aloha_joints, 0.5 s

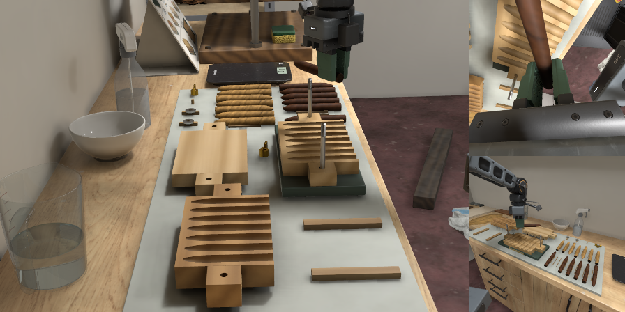R joints 21 10 103 -1 67 53, 443 -152 186, 0 -1 -100, -96 -28 0, 17. Torso joints 512. Base. Camera 987 962 557, -28 -88 -40, -95 32 -3
[0.374, 0.166, 1.797, -0.010, 1.176, 0.921, 0.18, 0.512, 0.000, 0.000, 0.000]

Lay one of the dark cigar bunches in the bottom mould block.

[0.163, 0.224, 1.986, 0.002, 0.930, 0.289, 0.15, 0.512, 0.000, 0.000, 0.000]
